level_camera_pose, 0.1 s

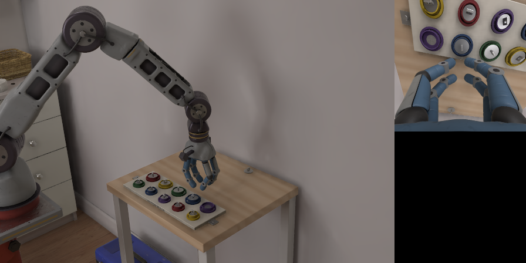R -22 779 1347, 1 100 0, -82 0 57, 16, tips 18 -16 146, 18 16 147, -18 15 146, -18 -15 146. Base. Camera 1634, -2 41 91, 100 5 0
R494695587501600500418500557016t500500500i500500500m500500500r500500500 B500500500

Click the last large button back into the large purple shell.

R502692595501600500422500562016i500499499
